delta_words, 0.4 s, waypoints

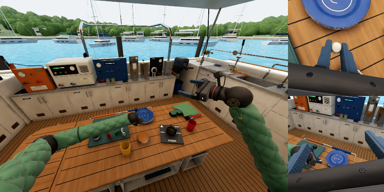R 238 244 478, -63 16 76, 72 -25 65, 110. L -48 688 631, 19 80 57, 95 1 -32, 18. Camera 811, 0 54 84, 100 0 0

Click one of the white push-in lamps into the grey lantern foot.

R right 0 tipaway 0 L right 146 up 13 near 23 cw 14 tipright 1 close 18
